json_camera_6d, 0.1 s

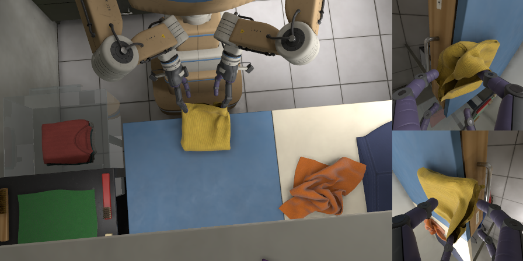R -32 -100 1113, 29 70 65, 11 -70 71, 62, tips 0 -39 146, 0 39 146. L 83 -110 1120, -17 75 64, 26 66 -70, 61, tips 0 39 146, 0 -38 147. Base. Camera 1972, 0 -12 -99
{"right": {"position": [-0.032, -0.100, 1.113], "rotation": [-0.951, 0.130, 0.281, 0.113, -0.700, 0.706], "gripper": 0.062, "thumb": [0.000, -0.039, 0.146], "index": [0.000, 0.039, 0.146]}, "left": {"position": [0.083, -0.110, 1.120], "rotation": [0.951, -0.052, 0.305, 0.261, 0.663, -0.701], "gripper": 0.061, "thumb": [0.000, 0.039, 0.146], "index": [0.000, -0.038, 0.147]}, "base": [0.000, 0.000, 0.000]}

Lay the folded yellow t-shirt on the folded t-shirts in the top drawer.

{"right": {"position": [-0.032, -0.100, 1.112], "rotation": [-0.952, 0.128, 0.279, 0.113, -0.698, 0.708], "gripper": 0.063, "thumb": [0.000, -0.040, 0.146], "index": [0.000, 0.040, 0.146]}, "left": {"position": [0.083, -0.110, 1.118], "rotation": [0.952, -0.054, 0.302, 0.261, 0.662, -0.703], "gripper": 0.064, "thumb": [0.000, 0.040, 0.146], "index": [0.000, -0.039, 0.147]}, "base": [0.000, 0.000, 0.000]}
